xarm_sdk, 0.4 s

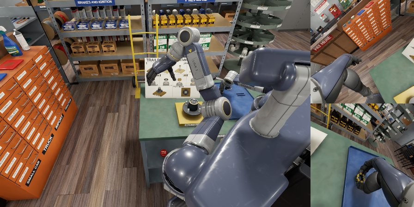R 488 -555 36, 0 0 -100, 60 -80 0, 25, tips 15 26 124, 24 66 125, 6 67 125, -10 40 58, -21 40 53. L 485 5 375, 2 -10 -99, -56 -82 8, 96, tips 15 12 123, 21 -106 124, 4 -106 125, -13 -107 122, -28 -104 102. Base. Camera -29 370 813, 61 -39 -69, -55 -84 -2
right.set_servo_cartesian([488.4, -555.4, 36.1, -179.8, -0.1, 36.8])
right.set_gripper_position(222)
right.move_thumb(15.2, 26.5, 124.3)
right.move_index(23.6, 66.3, 125.1)
right.move_middle(6.5, 66.7, 125.1)
right.move_ring(-9.6, 40.3, 57.8)
right.move_little(-21.4, 40.1, 52.7)
left.set_servo_cartesian([484.5, 5.2, 375.2, 175.7, -4.2, -34.1])
left.set_gripper_position(850)
left.move_thumb(15.0, 12.0, 123.1)
left.move_index(21.1, -105.6, 124.2)
left.move_middle(4.0, -106.2, 125.3)
left.move_ring(-12.6, -106.9, 121.5)
left.move_little(-28.2, -104.4, 102.2)
base.move(0.0, 0.0, 0.0)

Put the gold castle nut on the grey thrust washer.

right.set_servo_cartesian([486.5, -533.7, 109.3, -179.8, -0.1, 49.2])
right.set_gripper_position(89)
right.move_thumb(16.9, 43.2, 119.9)
right.move_index(22.6, 58.0, 123.0)
right.move_middle(6.1, 58.9, 122.5)
right.move_ring(-10.1, 41.2, 56.5)
right.move_little(-21.2, 40.8, 51.8)
left.set_servo_cartesian([484.2, 5.4, 375.4, 175.7, -4.3, -34.1])
base.move(0.1, -0.1, 0.0)
